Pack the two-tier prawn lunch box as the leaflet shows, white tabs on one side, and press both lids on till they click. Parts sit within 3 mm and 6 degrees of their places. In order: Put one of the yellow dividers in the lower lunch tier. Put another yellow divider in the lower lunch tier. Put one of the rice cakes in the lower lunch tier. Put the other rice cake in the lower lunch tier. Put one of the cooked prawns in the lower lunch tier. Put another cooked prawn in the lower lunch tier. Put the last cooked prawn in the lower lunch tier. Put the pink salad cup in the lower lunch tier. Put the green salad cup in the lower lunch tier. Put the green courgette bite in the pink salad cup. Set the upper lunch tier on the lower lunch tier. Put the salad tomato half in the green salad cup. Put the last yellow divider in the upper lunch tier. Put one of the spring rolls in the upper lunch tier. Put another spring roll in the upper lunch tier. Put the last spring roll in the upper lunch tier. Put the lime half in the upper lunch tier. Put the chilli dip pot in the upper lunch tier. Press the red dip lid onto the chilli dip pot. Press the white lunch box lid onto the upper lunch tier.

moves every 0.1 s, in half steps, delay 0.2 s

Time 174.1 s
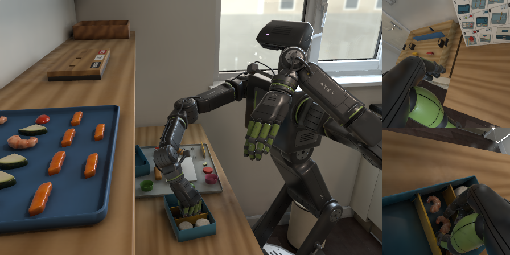C523 R500682474490599507583513446014t514527624i515568626m507543570r490541562l479539556e496616553 L545594432500600500564500577096t515512623i521394624m504394625r487393622l472396602e615587416

hold
R503472503
R503446503t501499500
R501436501
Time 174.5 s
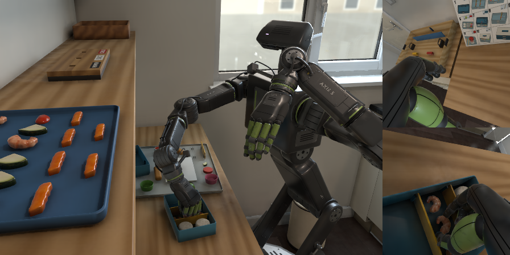C523 R500682474490599507583513446015t514526624i515569626m507543570r490541562l479539556e496615553 L545594432500600500564500577096t515512623i521394624m504394625r487393622l472396602e615587416

R503440503m500500501r500500501l500500501
R502462504m500500502r500500502l500500502
hold
Rm500500502r500500502l500500502
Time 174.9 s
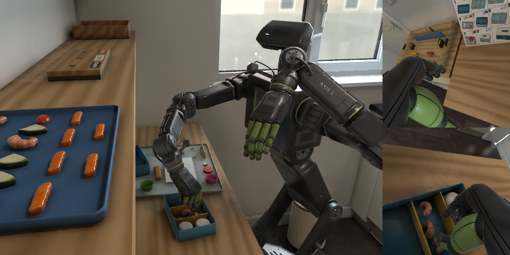C523 R500671474489599507583513446016t515526624i515569625m507543570r490541562l479539556e494610554 L545594432500600500564500577096t515512623i521394624m504394625r487393622l472396602e615587416

R501498501m500500502r500500502
Rm500500502
Rl500500501
Rt505501500i500503500m499500502
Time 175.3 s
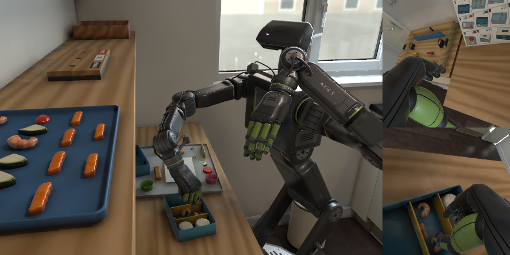C523 R500669474490599507583513446015t515526624i515569625m507543573r490540565l479539559e494610554 L545594432500600500564500577096t515512623i521394624m504394625r487393622l472396602e615587416

Rt527513498i499524499m499502517r500499507l500500501
Rt547533486i501549491m497526545r498507532l500499513
Rt546551469i506562478m496578545r494547553l493521540
Rt521559457i510547475m499606508r491591533l481565537
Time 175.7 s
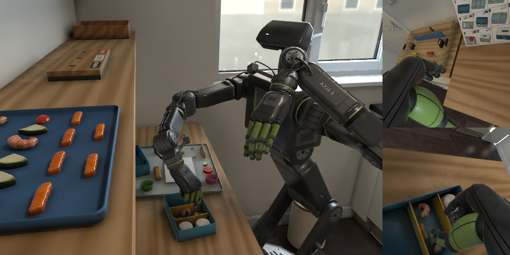C523 R500669474490599507583513446017t543538622i514594625m505546595r491539577l479538563e494610554 L545594432500600500564500577096t515512623i521394624m504394625r487393622l472396602e615587416

Rt494550461i509525481r492590502l479577513
Rt486529478i507509491r499554482l487559486
Rt491509494i502500500m501506494l497520489
Rt497493507i495478518m499478515r502495504l501505496
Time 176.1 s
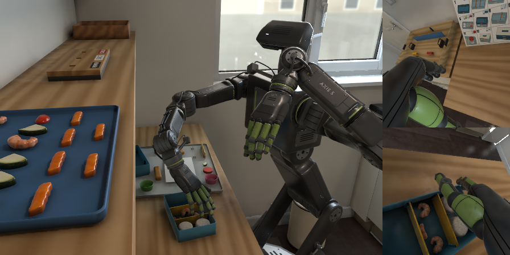C523 R500669474490599507583513446031t565599576i524640600m504649607r481631610l460606598e494610554 L545594432500600500564500577096t515512623i521394624m504394625r487393622l472396602e615587416

Rt495479513i491445529m499431519r502457517l502485510
Rt483467512i492420522m501402486r505414498l511443509
Rt468460502i498433508m503421457r507416460l517424480
Rt465457495i501460497m502463457r506450451l514443459
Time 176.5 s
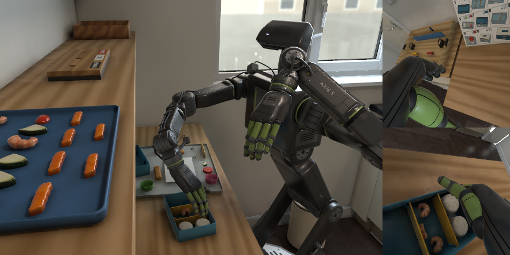C523 R500669474489599507583513446000t559588586i518605624m503602625r484610619l461608597e494610554 L545594432500600500564500577096t515512623i521394624m504394625r487393622l472396602e615587416

Rt468458495m501492480r502487468l509479465
Rt471460493m500498493r500498491l503498486
Rt472460491m500499498r500500494l501500495
Rt472460491i501493499m500499498r500500495
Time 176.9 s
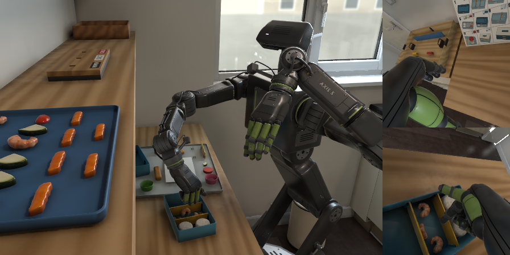C523 R500669474489599507583513446000t551587591i516556626m506543579r490540572l477538564e494610554 L545594432500600500564500577096t515512623i521394624m504394625r487393622l472396602e615587416

Rt472460492m500500498
Rt484457485
Rt488469496i500497499m500501498
Rt493489498
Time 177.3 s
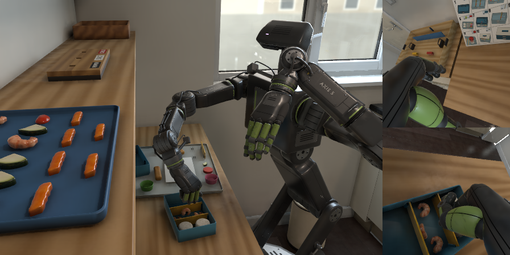C523 R500669474490599507583513446000t532565584i517549625m506543576r490540566l478538560e494610554 L545594432500600500564500577096t515512623i521394624m504394625r487393622l472396602e615587416

Rt493491498i499506502
Rt493491499
R501498501497496500500t493491498
R501500499493488502500t493491499e504500493
R501504493489480506500t493491498
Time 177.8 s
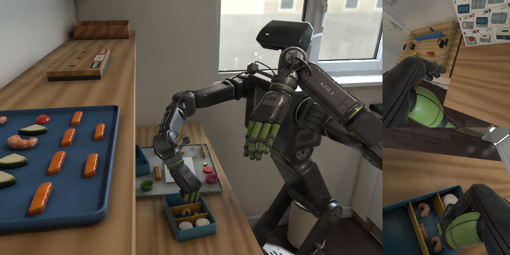C523 R500669474489599506584512447000t531557583i519536619m506543574r490540566l478538560e494610554 L545594432500600500564500577096t515512623i521394624m504394625r487393622l472396602e615587416

R501504490488476508500t493491499
R502504489486472506500t493491498
R502504489485472505500t493491499
R501506490483472503500t493491498
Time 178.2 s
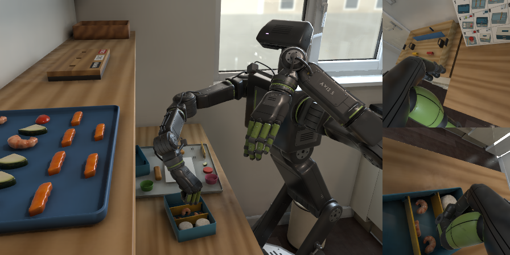C523 R500670471485599495592512462000t531557583i519536619m506543574r490540566l478538560e496611552 L545594432500600500564500577096t515512623i521394624m504394625r487393622l472396602e615587416

R501506490483472503500t493491499
R501512493486478503500t493491498
R501520496492486503500t493491499
R500528500496492502500t493491498
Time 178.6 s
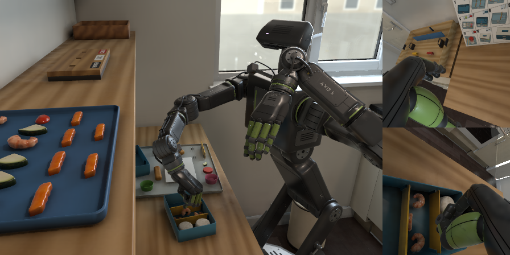C523 R500672468485597481597510477000t531557583i519536619m506543574r490540566l478538560e497613551 L545594432500600500564500577096t515512623i521394624m504394625r487393622l472396602e615587416

R501534501t493491499
R500528503t493491498e508510491
R502512504t493491499
Rt493491498
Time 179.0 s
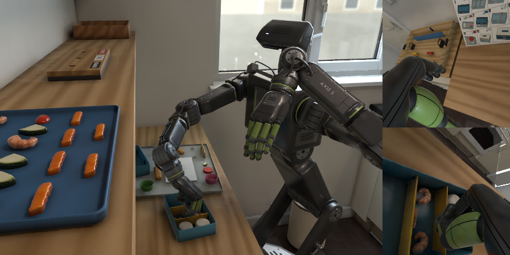C523 R500680467486597478598510482000t531557583i519536619m506543574r490540566l478538560e499618550 L545594432500600500564500577096t515512623i521394624m504394625r487393622l472396602e615587416

Rt493491499
Rt493491498
R504502501t493491499
R508506500t493491498
R511510500t493491499
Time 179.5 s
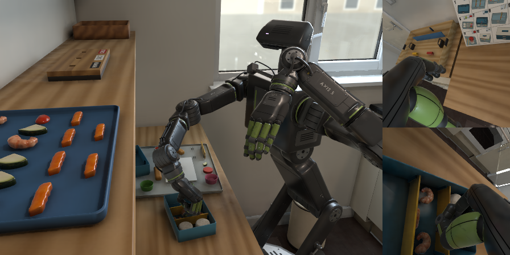C523 R500680467485596478598511482000t531557583i519536619m506543574r490540566l478538560e499617550 L545594432500600500564500577096t515512623i521394624m504394625r487393622l472396602e615587416

R513510498t493491498
R510510498t493491499
R504510501t493491498
R503510503t493491499i498510505
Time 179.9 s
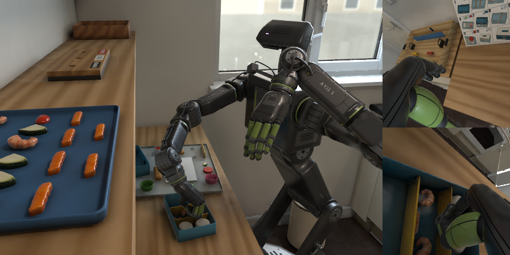C523 R502683466485596478598511482000t531556583i519536619m506543574r490540566l478538560e500619549 L545594432500600500564500577096t515512623i521394624m504394625r487393622l472396602e615587416

R502506507t493491498
R502500510t493491499i499508504
R500498511t493492498
R499498510t493492499i499505502
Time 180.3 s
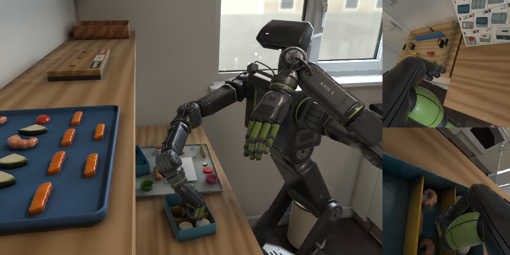C523 R502684467486596478598511482000t531555583i519540621m506543574r490540566l478538560e499620550 L545594432500600500564500577096t515512623i521394624m504394625r487393622l472396602e615587416

Rt493492498i499505502
Rt493492499m501500500
Rt493492498
Rt493492499
R502494504t493492498i499506503
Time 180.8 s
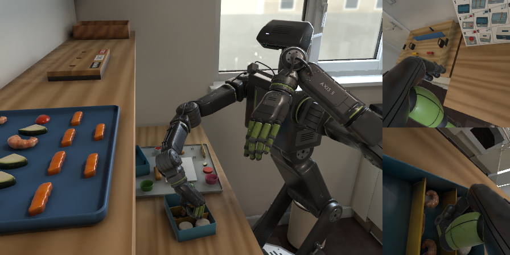C523 R502684467486596478598511482000t531555583i519538620m507544574r490540566l478538560e499620551 L545594432500600500564500577096t515512623i521394624m504394625r487393622l472396602e615587416

R501486501t493492499
R503470500t493492498
R503450500t493492499m499500500
R500438503
R496438504e491464497
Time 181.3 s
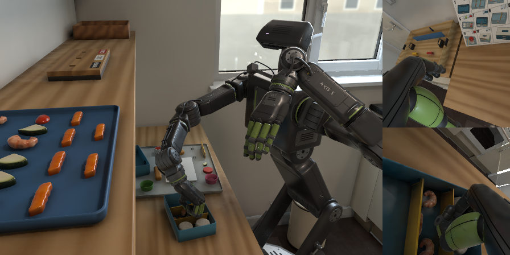C523 R502680467485596478598511482000t531553583i519538621m507544574r490540566l478538560e498617551 L545594432500600500564500577096t515512623i521394624m504394625r487393622l472396602e615587416

R482454505
R461478510
R461494510
R480498506
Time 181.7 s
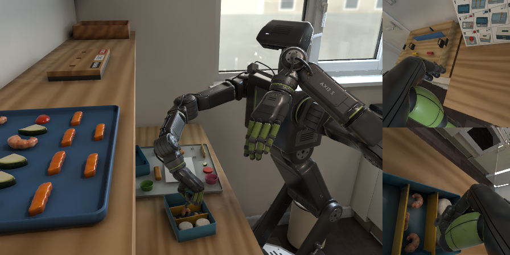C523 R500670467485596478598511482000t531553583i519538620m506543574r490540566l478538560e496612552 L545594432500600500564500577096t515512623i521394624m504394625r487393622l472396602e615587416

hold
hold
hold
hold
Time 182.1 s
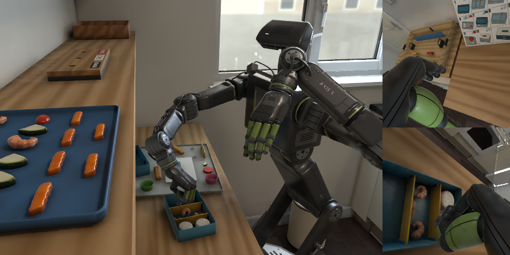C523 R495669468486596478598510482000t531553583i519538620m506543574r490540566l478538560e496612551 L545594432500600500564500577096t515512623i521394624m504394625r487393622l472396602e615587416

R500484506503506497500
R500474508505514494500
R499478510510524493500
R499490513511530491500
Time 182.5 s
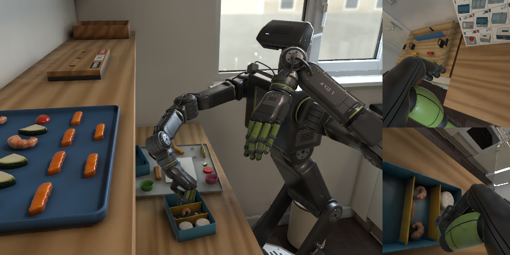C523 R495667469486597480597510479000t531553583i519538620m506543574r490540566l478538560e496611552 L545594432500600500564500577096t515512623i521394624m504394625r487393622l472396602e615587416

R499498513511532488500
R499500513511532488500
R499500513509534487500e491496513
R498498514509532487500
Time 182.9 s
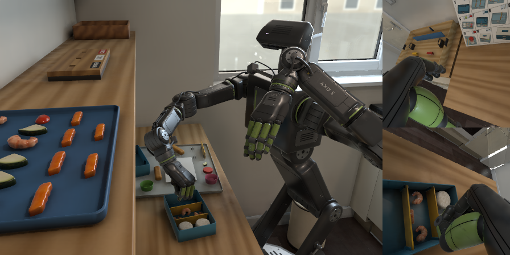C523 R494666471490599491591505459000t531553583i519538620m506543574r490540566l478538560e494611554 L545594432500600500564500577096t515512623i521394624m504394625r487393622l472396602e615587416

R498498514508528488500
R499498510504522490500
R500500508503514494500
hold
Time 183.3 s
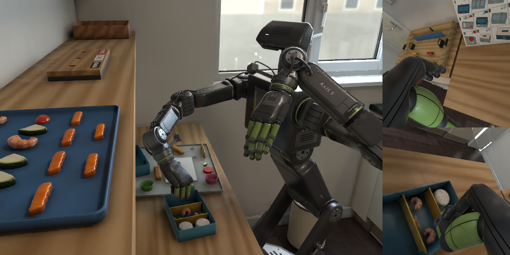C523 R494666473497600499581501441000t531553583i519538620m506543574r490540566l478538560e492610558 L545594432500600500564500577096t515512623i521394624m504394625r487393622l472396602e615587416

hold
hold
Rt493495501i498510504
Rt493492514i497519507
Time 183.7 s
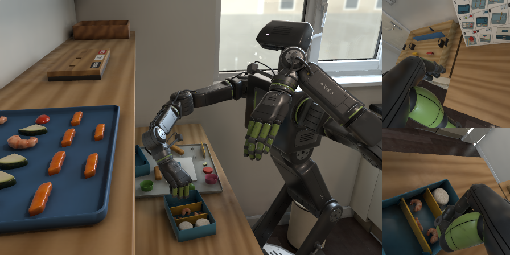C523 R494666474500600500577500436000t531553583i519538620m506543574r490540566l478538560e492611559 L545594432500600500564500577096t515512623i521394624m504394625r487393622l472396602e615587416

Rt494477533i496541508
Rt491450541i495557504
Rt491443528i498550497l501501500
Rt490458508i500532495
Rt492478497
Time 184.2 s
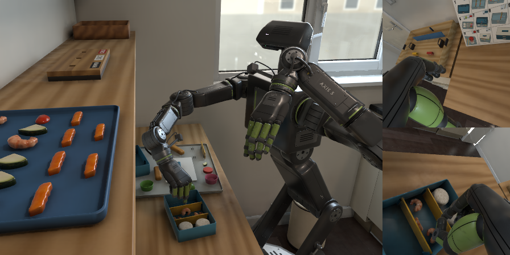C523 R494666474500600500577500436011t526533616i515574629m506543574r490540566l478538560e492611559 L545594432500600500564500577096t515512623i521394624m504394625r487393622l472396602e615587416

hold
hold
hold
hold
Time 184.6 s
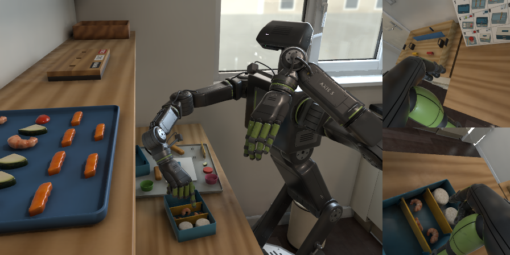C523 R494666474500600500577500436070t515490623i515605624m506544574r490540566l479539560e492611559 L545594432500600500564500577096t515512623i521394624m504394625r487393622l472396602e615587416

hold
R503496503500510500500t500514502i500493502
R503498506500522500500t500517502i500489502
R502498507500530500500t500515501i500488501
R502498507499534501500t500511500i500489500
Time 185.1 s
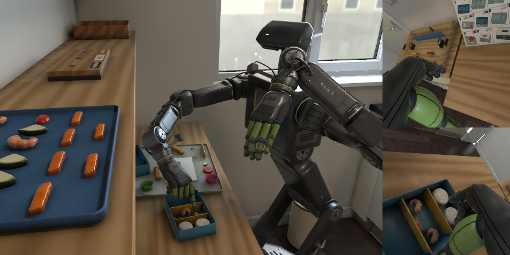C523 R494666474500600500573500432062t515495624i515601625m506544574r490540566l479539560e491610562 L545594432500600500564500577096t515512623i521394624m504394625r487393622l472396602e615587416

R503496506499536501500t500511500i500490500
R506496505499536499500t500512500i500489500
R506498505499536499500t500504500i500489500e491480522
R504500507500536500500t500502500i500491500e492472520
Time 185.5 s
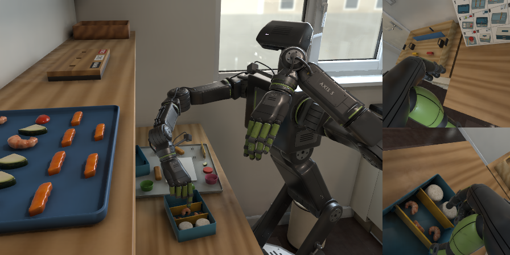C523 R494666475499600500553501416038t515512625i515586626m506544574r490540566l479539560e488608569 L545594433500600500564500577096t515512623i521394624m504394625r487393622l472396602e615587416

R503496506499536501500t500502500e493470516
R504498507500536500500
R503496506500536500500t500499500
R502498507500536500500t501504499i501494499r500500499l500500499
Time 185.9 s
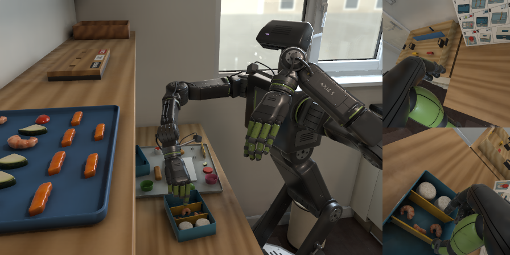C523 R495666476500600500529500404029t515516625i515576626m506543574r490540566l479539560e486602573 L545594432500600500564500577096t515512623i521394624m504394625r487393622l472396602e615587416

R504496507499536499500t501502500i500499500r500501500
R506498505499536499500t500502500e504460496
R504498507500536500500r500500501e505466491
R504496507500536500500l501500500
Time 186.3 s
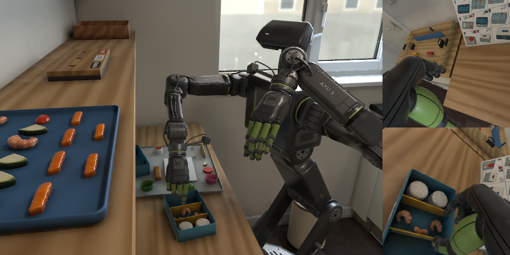C523 R496666477500600500502500400025t515519624i516573626m506543574r490540566l478539559e486594573 L545594432500600500564500577096t515512623i521394624m504394625r487393622l472396602e615587416

R504498507500536500500
R506498505500536500500
R506498505500538500500
R506498505500538500500
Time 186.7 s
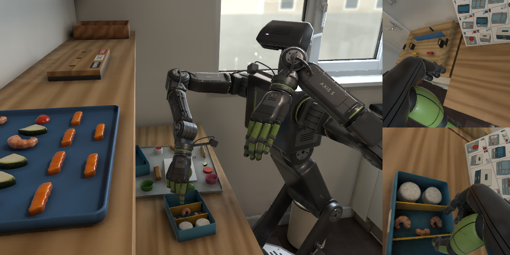C523 R497666477500600500475500403026t515519625i515575626m506543574r490540567l479539559e487591572 L545594432500600500564500577096t515512623i521394624m504394625r487393622l472396602e615587416

R504498507500536500500
R503498506499536501500e506496481
R503498506499536501500
R506498505500536500500
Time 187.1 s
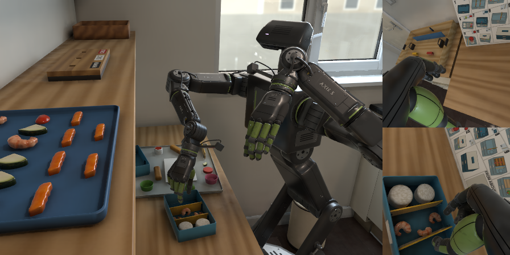C523 R497666478500600500452500412026t515519625i515575626m506543574r490540567l479539559e487592570 L545594432500600500564500577096t515512623i521394624m504394625r487393622l472396602e615587416

R506498505500536500500
R506498505500536500500
R504498507500536500500
R504498507500536500500
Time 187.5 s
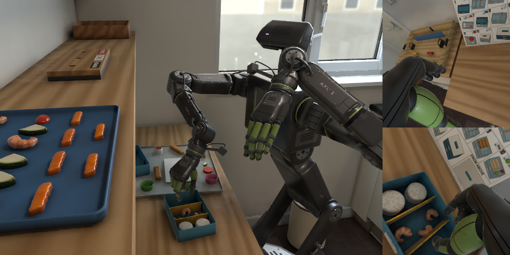C523 R498666479500600500427499431026t515519625i515575626m506543574r490540567l479539559e489592564 L545594432500600500564500577096t515512623i521394624m504394625r487393622l472396602e615587416

R504498507500536500500e513498471
R504498507500534500500
R503498506500530500500
R504498504500524500500
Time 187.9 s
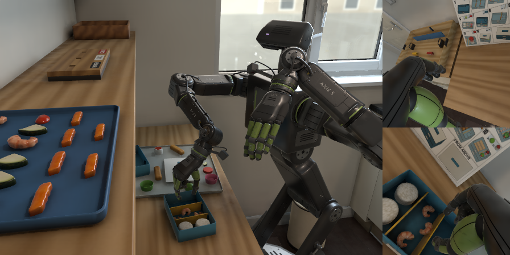C523 R499666480500600499411500454026t515519625i515575626m506543574r490540567l479539559e492592559 L545594432500600500564500577096t515512623i521394624m504394625r487393622l472396602e615587416

R502498504500514500500
hold
hold
hold
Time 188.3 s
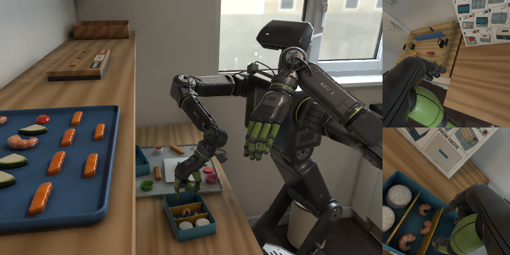C523 R499666480500600500405500467026t515519625i515575626m506543574r490540567l479539559e493593556 L545594432500600500564500577096t515512623i521394624m504394625r487393622l472396602e615587416

R498518496501506501500
R497540489501512501500e511540477
R498546490500510500500e508558483 Le501504499
R498540496500506500500e505562491
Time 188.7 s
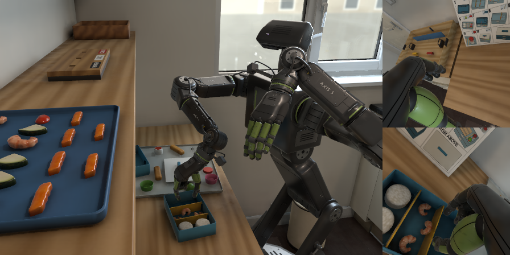C523 R499669479500600500404500470026t515519625i515575626m506543574r490540567l479539559e493595555 L545594433500600500564500577096t515512623i521394624m504394625r487393622l472396602e615587416

R499534501e503554500
R500528506e502546504
R500514506e500528506
R501504501
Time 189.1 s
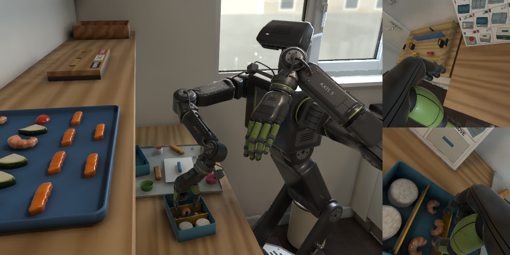C523 R498679478500600501403500474026t515519625i515575626m506543574r490540567l479539559e494609554 L545594432500600500564500577096t515512623i521394624m504394625r487393622l472396602e614587416

hold
hold
R500502503
R500508503
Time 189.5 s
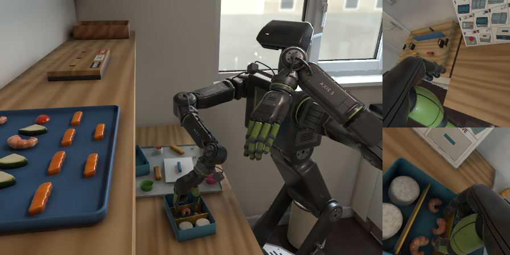C523 R498680478500600501403500474026t515519625i515575626m506543574r490540567l479539559e495611554 L545594432500600500564500577096t515512623i521394624m504394625r487393622l472396602e614587416

R500512503
R501510501e504520498
R503506503
hold
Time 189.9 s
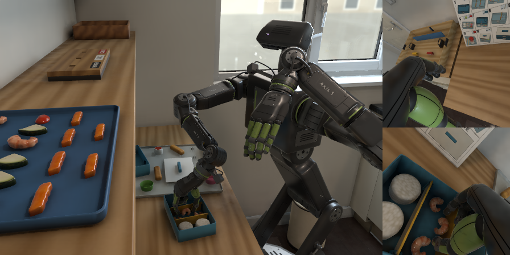C523 R498682478500600501403500474026t515519625i515575626m506543574r490540567l479539559e495613554 L545594432500600500564500577096t515512623i521394624m504394625r487393622l472396602e614587416

R500498503
Rt500506500i499494500
hold
Ri500493500
